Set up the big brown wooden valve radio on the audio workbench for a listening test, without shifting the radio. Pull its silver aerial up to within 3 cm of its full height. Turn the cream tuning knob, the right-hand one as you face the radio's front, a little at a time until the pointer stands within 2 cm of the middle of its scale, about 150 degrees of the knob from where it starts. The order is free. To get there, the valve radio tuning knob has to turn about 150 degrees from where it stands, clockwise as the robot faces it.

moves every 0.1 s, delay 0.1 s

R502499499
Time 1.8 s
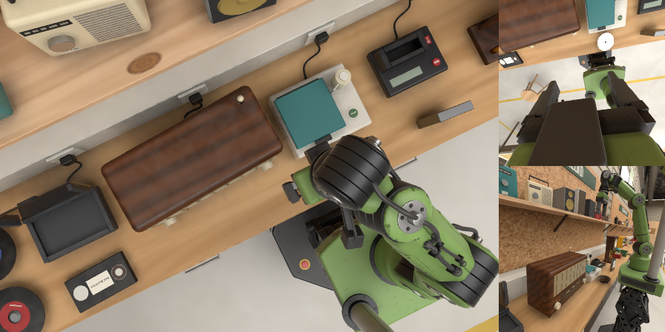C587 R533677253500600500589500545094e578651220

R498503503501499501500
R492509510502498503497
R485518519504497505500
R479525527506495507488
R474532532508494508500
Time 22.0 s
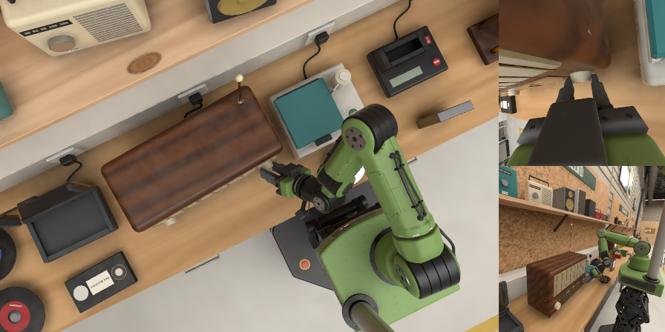C587 R518808261438572532576547545035e566712277

hold
hold
hold
R502498498
R505495494500499498500
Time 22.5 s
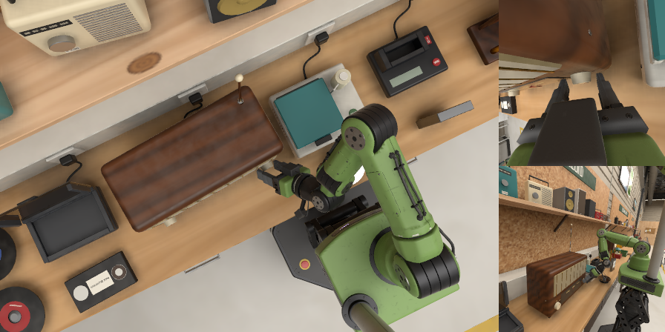C587 R518808261438572532576547545054e565712277

R508491489500499495505
R510487485499498489500
R511484485499498485508
R513480485500499482500
R516477485500499480504
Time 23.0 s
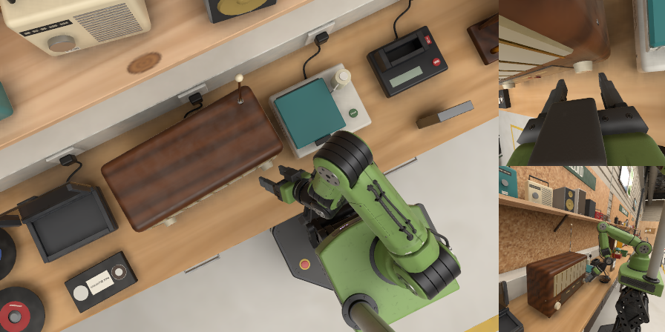C587 R521804256447579529580537547062e547695257

R516474484499499480500
R517473483499498480500
R517471483499498480500
R515471484499498481504
R512475486499499485500
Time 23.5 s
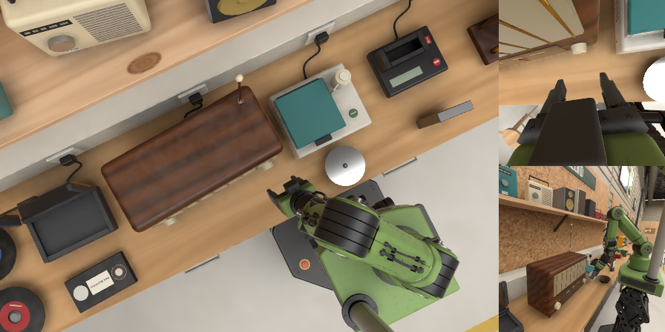C587 R528791248475593527587510549066e546672230

R510481489499499489500
R506489495500499494500
hold
hold
hold
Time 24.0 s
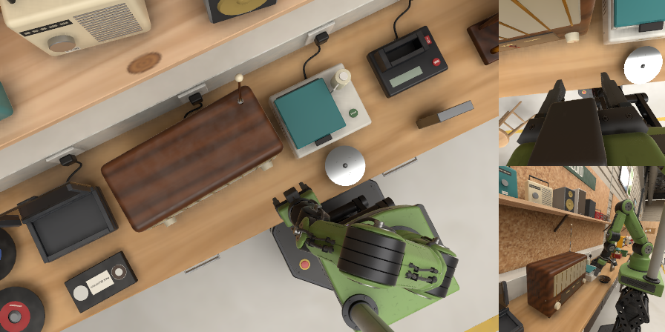C587 R532784243489596526586496551070e552664223

R502499499
hold
hold
hold
hold
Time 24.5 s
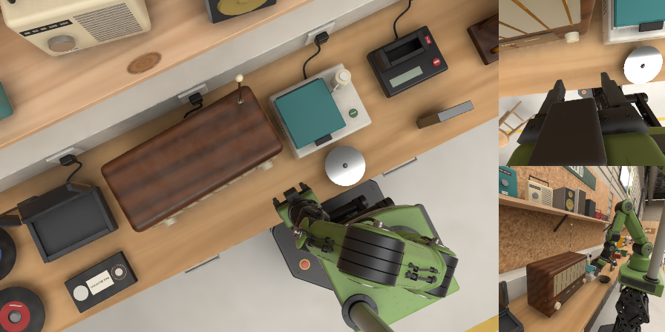C587 R532784243489596526586496551070e552664223

hold
hold
hold
hold
hold
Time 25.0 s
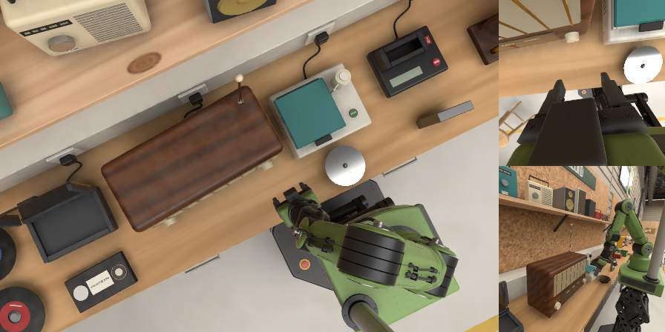C587 R532784243489596526586496551070e552664223

done
